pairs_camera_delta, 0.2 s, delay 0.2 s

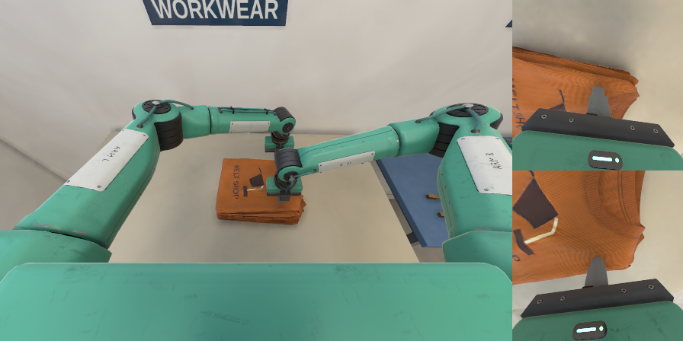R 90 110 634, 1 61 79, 100 -2 0, 0. L 91 -46 753, 0 60 80, 100 -1 0, 0. Base. Head 0 53. Camera 682, 0 -60 -80

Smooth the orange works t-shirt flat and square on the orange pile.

R: position x=+0 y=+3 z=+3 rotation rx=+0.0 ry=+0.0 rz=+0.0 grip=+1 | L: position x=+0 y=+2 z=+2 grip=+1 | base forward=+0 left=+0 turn_left=+0.0 | head pan=+0.0 tilt=-0.1
